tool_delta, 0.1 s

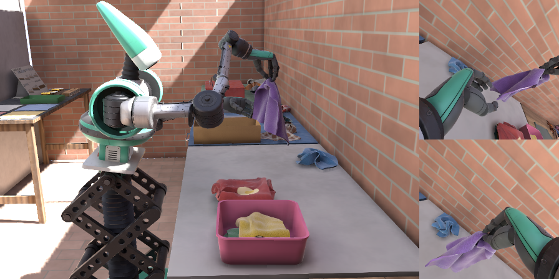R 231 196 1591, 37 93 8, 90 -38 20, 0, tips 15 36 124, 22 49 125, 2 49 126, -13 47 121, -27 48 109. L 149 341 1713, 33 18 -93, -94 -6 -34, 40, tips 15 -19 124, 21 -74 125, 4 -74 125, -13 -74 122, -28 -77 109. Base. Camera 600, -1 27 96, 100 2 0

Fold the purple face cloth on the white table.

R500500500t505538480i496478489m504488493r500501500l500501500 L500500516500500500494t500497500i500502500m500501500r500504500l500505500 B500500500
